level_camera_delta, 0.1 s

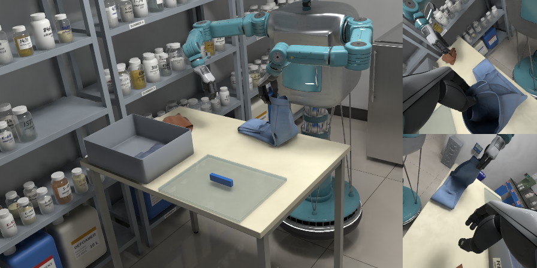R -54 790 2004, -4 100 8, 49 9 -87, 33, tips 15 23 124, 21 71 125, 4 71 126. L 201 761 1789, 17 98 -15, 74 -22 -63, 0, tips 17 -41 123, 17 -56 125, 4 -50 123. Base. Camera 953, -5 44 90, 99 12 0

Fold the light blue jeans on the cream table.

R500500500500500500501t500500500i500499500m500500500 L500500500t502474488i503521491m500506497 B500500500
